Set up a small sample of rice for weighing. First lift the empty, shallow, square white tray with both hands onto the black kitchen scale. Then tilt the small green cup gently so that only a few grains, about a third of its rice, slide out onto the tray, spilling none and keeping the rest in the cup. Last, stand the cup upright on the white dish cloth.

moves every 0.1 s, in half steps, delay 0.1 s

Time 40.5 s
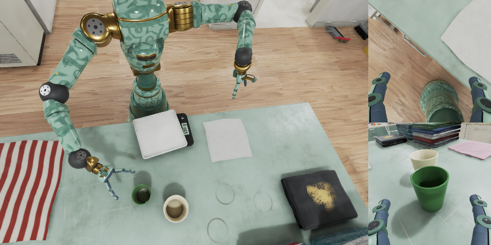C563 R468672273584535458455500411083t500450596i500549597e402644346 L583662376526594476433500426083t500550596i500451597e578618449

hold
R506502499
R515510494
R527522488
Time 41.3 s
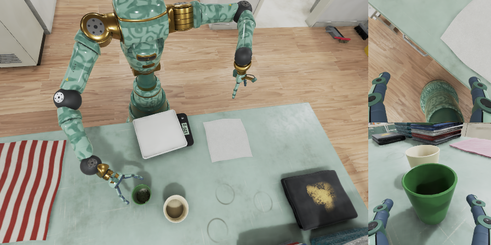C563 R477679268584535458455500411077t500455598i500543599e414649342 L583662376526594476433500426083t500550596i500451597e578618449

R527510488t500507501i500490501
R521508489t500497498i500506497
R517506493t500504500i500495500
R508500498t500496499i500507498
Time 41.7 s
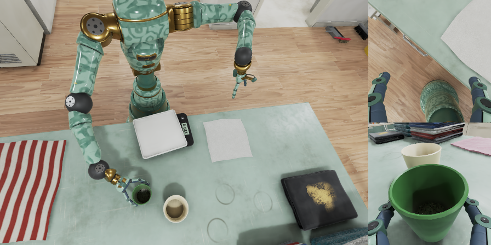C563 R482682266584535458455500411071t500458597i500540598e423650341 L583662376526594476433500426083t500550596i500451597e578618449

Rt500497499
Rt500496499
R499498503t500503499i500498499
Rt500507500
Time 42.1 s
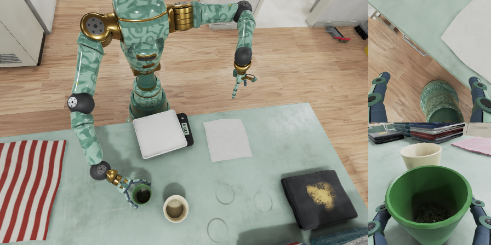C563 R483682265584535458455500411077t500456597i500544597e424650340 L583662376526594476433500426083t500550596i500451597e578618449

Ri500496500
Ri500496500
R497498504i500496500
Rt500501500i500496500
Rt500502500i500496500
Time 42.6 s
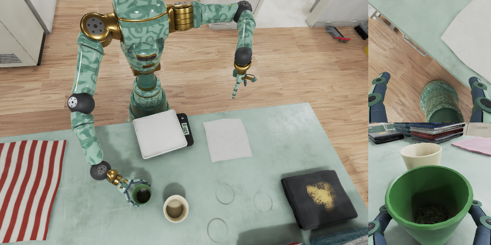C563 R483682265584535458455500411064t500462597i500537597e423650340 L583662376526594476433500426083t500550596i500451597e578618449

Rt500503500i500496500
Rt500499500i500498500
Rt500506500i500488500
Rt500514500i500477498
Rt500519499i500473496
hold
Rt500520498i500472495
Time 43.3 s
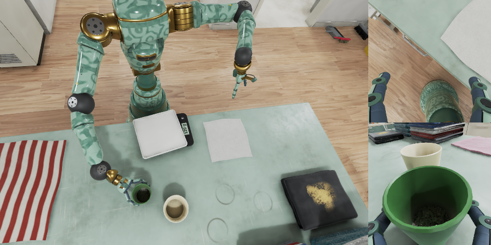C563 R483682265584535458455500411058t500465596i500534597e423650340 L583662376526594476433500426083t500550596i500451597e578618449

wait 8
R497496504
hold
R497498504
hold
hold
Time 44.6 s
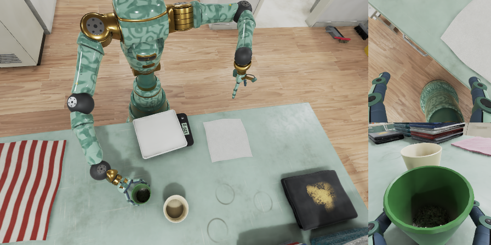C563 R483682266584535458455500411058t500465596i500534597e423650341 L583662376526594476433500426083t500550596i500451597e578618449

R497488504
R497476504
R498458505
R498444510498498501500
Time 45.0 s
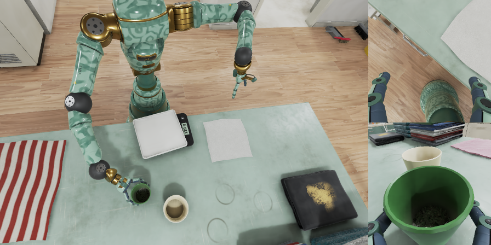C563 R483677266584535458455500411058t500465596i500534597e420648340 L583662376526594476433500426083t500550596i500451597e578618449

R500442530495498503500
R500452552494496505500
R502470572493494508500
R503484587491492509500
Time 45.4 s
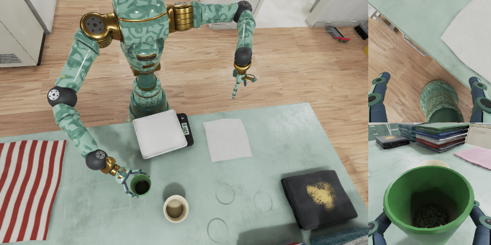C563 R483667276583537459458494410058t500465596i500534597e407641342 L583662376526594476433500426083t500550596i500451597e578618449

R504490593489490510500e449448511
R505494590489492510500e463434503
R502496573493494508500e478442500
R503498557497494506500e483484507
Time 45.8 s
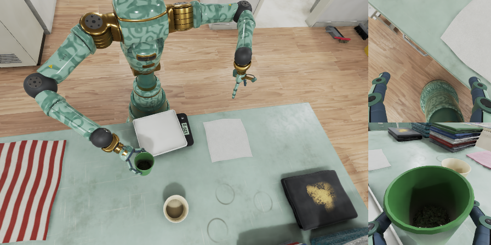C563 R484666294583540461464485408058t500465596i500534597e398628344 L583662376526594476433500426083t500550596i500451597e578618449

R504498550497494506500e484514513
R501498549496496505500
R501496563493494508500
R503496578487494514500
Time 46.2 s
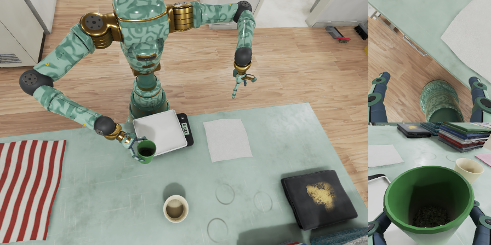C563 R485666305583542463469480407058t500465596i500534597e393633348 L583662376526594476433500426083t500550596i500451597e578618449

R503496578480494517500
R502498564477494521500
R500502543475496525500
R500504525472498524500
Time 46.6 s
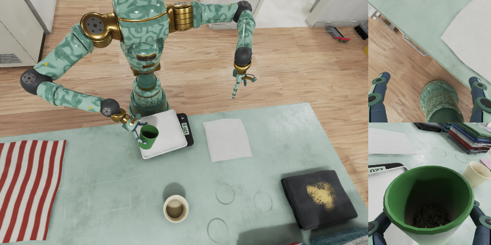C563 R485666319577549458477460411058t500465596i500534597e391636351 L583662376526594476433500426083t500550596i500451597e578618449

R499504512472498524500
R500504504474500523500
R499506503474500523500
R500508504472500524500
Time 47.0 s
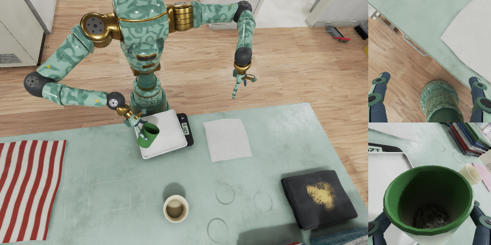C563 R485667320568552448487439422058t500465596i500534597e393638349 L583662376526594476433500426083t500550596i500451597e578618449

R500510504472500524500
R503512505475500525500e522508486
R503514505475500525500e525508487
R503514505472500524500e526514489
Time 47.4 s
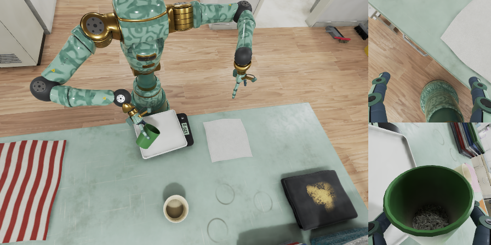C563 R486670321558552437500423436058t500465596i500534597e398640347 L583662376526594476433500426083t500550596i500451597e578618449

R501514506474500523500
R501512506475500522500
R501510506482500516500
R500506504488500511500
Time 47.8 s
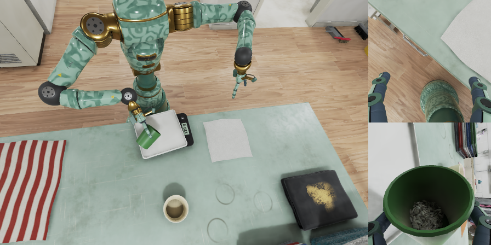C563 R486673321550549428513414451058t500465596i500534597e403644345 L583662376526594476433500426083t500550596i500451597e578618449

R499502503
R499500503498500501500
hold
hold
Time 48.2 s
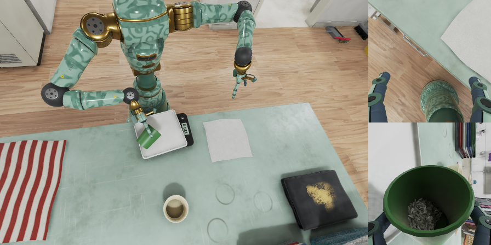C563 R486673322549548427515413453058t500465596i500534597e403645345 L583662376526594476433500426083t500550596i500451597e578618449

hold
hold
R497500499
hold
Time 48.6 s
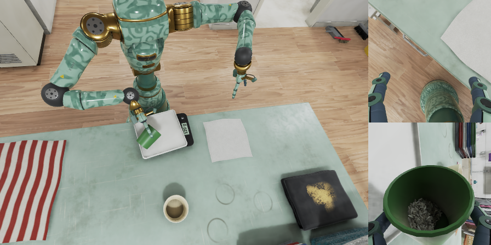C563 R486673321549548427515413453058t500465596i500534597e403645345 L583662376526594476433500426083t500550596i500451597e578618449

hold
hold
hold
hold
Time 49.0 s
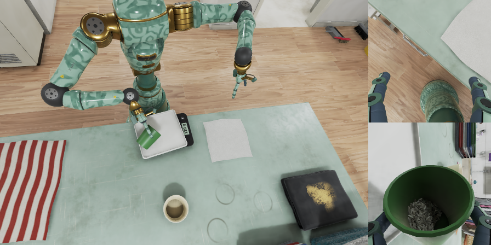C563 R486674321549548427515413453058t500465596i500534597e403645345 L583662376526594476433500426083t500550596i500451597e578618449

hold
hold
hold
hold
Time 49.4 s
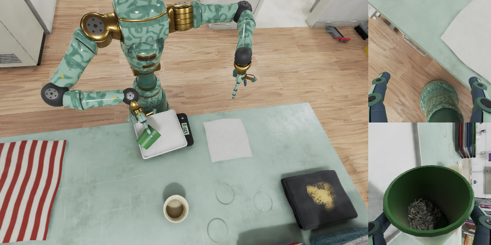C563 R486674321549548427515413453058t500465596i500534597e403645345 L583662376526594476433500426083t500550596i500451597e578618449

hold
hold
hold
R499500503496500502500
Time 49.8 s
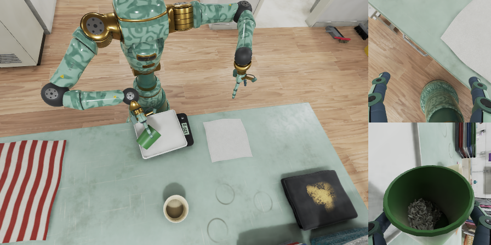C563 R486674321549548427515413453058t500465596i500534597e403645345 L583662376526594476433500426083t500550596i500451597e578618449

R499500503494500505500
R500500504491500509500
R500502504486500512500
R501502506484500513500
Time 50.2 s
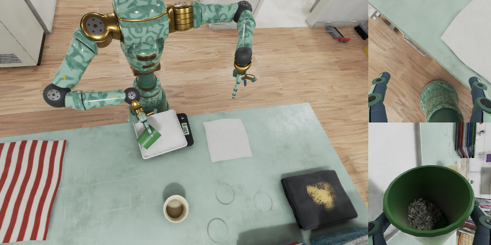C563 R487674322546546424521411459058t500465596i500534597e405646345 L583662376526594476433500426083t500550596i500451597e578618449

R501502506484500513500
R501502506486500512500
R500502504486500512500
R500500504488500511500
